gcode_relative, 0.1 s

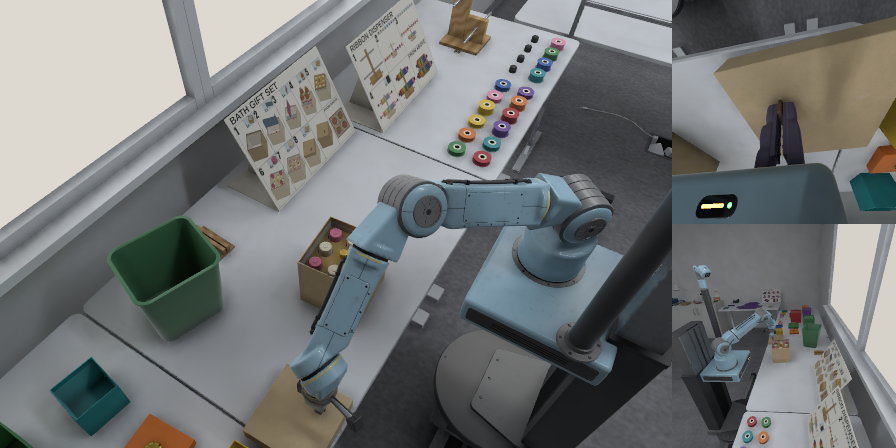R 336 562 51, 0 0 -100, -5 100 0, 4. Base. Camera 101 884 1093, 34 -55 -76, -85 -53 1

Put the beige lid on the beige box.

G91 G1 X0.0 Y0.0 Z14.5 A0.0 B0.0 C0.0 S0.4
